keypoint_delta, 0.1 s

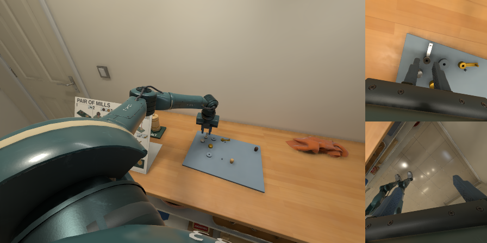R 636 187 -239, 0 100 0, 68 0 -73, 110. L 134 501 569, 5 98 17, 96 0 -28, 28. Base. Head 47 37. Camera 1440, 0 60 80, 100 0 0

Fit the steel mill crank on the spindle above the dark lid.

R499499500 L501508498501499502500499501 B500500500 E500500
